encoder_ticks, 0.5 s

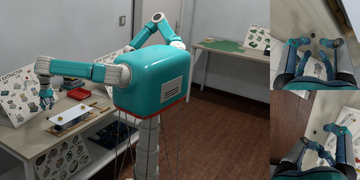R joints 110 57 -123 122 97 -48 95, 377 -222 146, 0 0 -100, 94 -34 0, 0, tips 0 18 98, 33 0 123, 0 19 87, -33 0 123. L joints 83 58 -103 79 -77 62 -134, 523 343 89, -1 0 -100, -98 -21 1, 31, tips 0 22 123, 22 0 123, 0 -22 123, -23 0 123. Torso joints 486. Base. Camera -849 1152 912, 59 -70 -41, -75 -66 4
3303,2691,646,3431,3157,1498,3124,0,0,18,98,33,0,123,0,19,87,-33,0,123,2997,2707,876,2952,1171,2750,522,31,0,22,123,22,0,123,0,-22,123,-23,0,123,486,0,0,2048

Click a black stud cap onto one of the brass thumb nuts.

3302,2691,646,3431,3158,1498,3123,0,0,22,90,34,0,123,0,20,91,-34,0,123,2961,2668,877,2898,1163,2720,533,31,0,23,123,23,0,123,0,-22,123,-22,0,123,486,0,0,2048
